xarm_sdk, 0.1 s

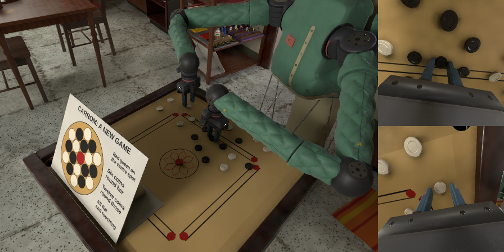R 658 -69 27, 0 0 -100, -92 -39 0, 42. L 649 179 14, 1 0 -100, 28 -96 0, 30. Base. Camera 1083 918 819, -30 -69 -66, -92 38 2
right.set_servo_cartesian([658.2, -68.8, 26.7, 180.0, 0.2, -67.0])
right.set_gripper_position(322)
left.set_servo_cartesian([648.8, 179.5, 13.6, 180.0, -0.3, 16.1])
left.set_gripper_position(235)
base.move(0.0, 0.0, 0.0)

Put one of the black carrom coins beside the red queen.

right.set_servo_cartesian([658.3, -68.9, 26.6, 180.0, 0.2, -67.0])
left.set_servo_cartesian([648.8, 178.9, 16.5, 180.0, -0.3, 16.1])
left.set_gripper_position(175)
base.move(0.0, 0.1, 0.0)
